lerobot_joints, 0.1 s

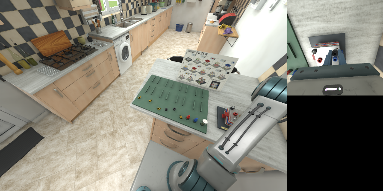R joints 19 46 -21 66 16 71 -38, 604 -324 142, -1 0 -100, -3 -100 0, 18. Torso joints 581. Base. Camera -6 183 669, 59 27 -76, 42 -91 0
{"j1.pos": 19.4, "j2.pos": 46.4, "j3.pos": -21.5, "j4.pos": 65.9, "j5.pos": 16.1, "j6.pos": 71.0, "j7.pos": -38.3, "grip.pos": 16, "t1.pos": 581.1, "forward.pos": 0.0, "left.pos": 0.0, "turn_left.pos": 0.0}

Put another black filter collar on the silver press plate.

{"j1.pos": 19.6, "j2.pos": 46.1, "j3.pos": -21.4, "j4.pos": 67.2, "j5.pos": 16.1, "j6.pos": 70.0, "j7.pos": -38.7, "grip.pos": 6, "t1.pos": 581.1, "forward.pos": 0.0, "left.pos": 0.0, "turn_left.pos": 0.0}
